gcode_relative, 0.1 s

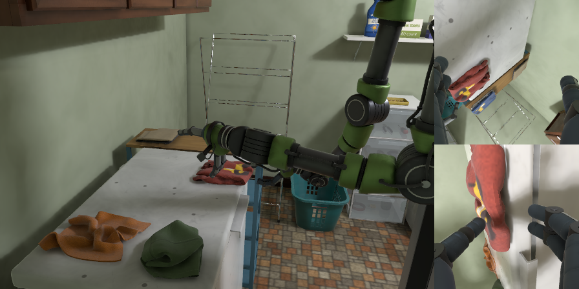R 439 -379 872, 92 0 -39, -39 0 -92, 50, tips 0 -34 146, 12 33 147, -12 33 147. L 585 5 1102, 57 -56 -60, 68 -9 72, 126, tips 0 75 146, 12 -74 146, -12 -74 146. Base. Camera 356 942 1496, 17 -92 -36, -98 -19 2

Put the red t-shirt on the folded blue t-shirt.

T1 G91 G1 X-6.9 Y0.6 Z1.2 A0.0 B0.0 C0.0 S50.7
T2 G91 G1 X-0.1 Y0.4 Z0.0
